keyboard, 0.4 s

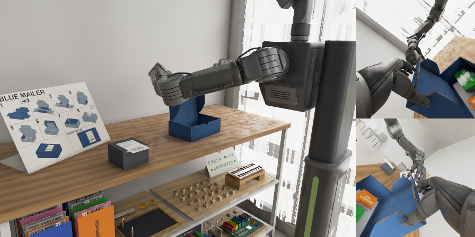R 110 266 1522, -48 86 -18, -66 -49 -57, 75, tips 12 -4 104, 18 84 105, 3 83 105, -11 84 102, -23 83 88. L 11 264 1420, 16 86 49, -56 49 -67, 74, tips 13 4 105, 18 -83 105, 3 -84 105, -11 -84 102, -23 -83 88. Base. Camera 487, 1 27 96, 100 -2 0

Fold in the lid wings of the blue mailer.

R> r2 w8 k6 e11 j3 x4 L> a7 r3 s1 i3 q12 l6 x3
